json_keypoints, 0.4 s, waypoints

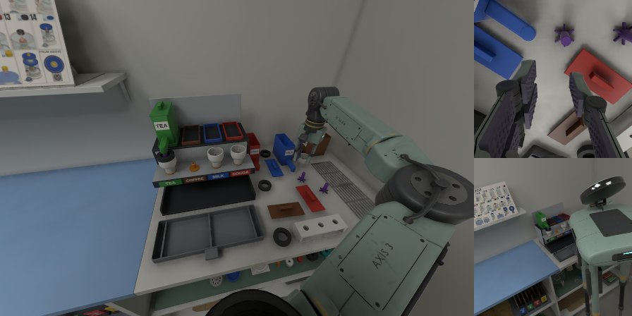R 813 -128 139, 0 1 -100, -50 -87 -1, 34. Base. Head 13 38. Camera 240 20 547, 77 18 -62, 23 -97 0
{"arm": {"points": [813.5, -128.9, 259.0, 826.7, -104.5, 139.2, 799.6, -151.2, 138.9]}, "base": [0.0, 0.0, 0.000], "head": [0.234, 0.663]}

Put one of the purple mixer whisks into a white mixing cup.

{"arm": {"points": [824.4, -157.1, 211.0, 841.8, -136.2, 91.0, 808.0, -178.4, 90.9]}, "base": [0.1, -0.1, 0.000], "head": [0.235, 0.663]}
